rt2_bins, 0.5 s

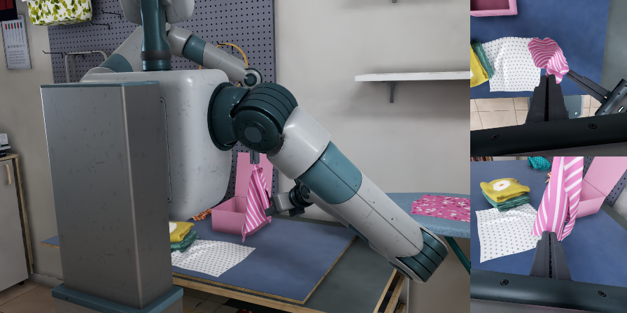R 534 -20 195, 44 76 -48, 87 -50 -1, 1. L 573 48 351, 0 0 -100, 11 -99 0, 2. Base. Camera -723 -638 657, 85 50 -20, 50 -87 -4

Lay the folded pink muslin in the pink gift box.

0 111 122 139 100 147 95 254 134 129 123 128 129 177 254 128 128 128
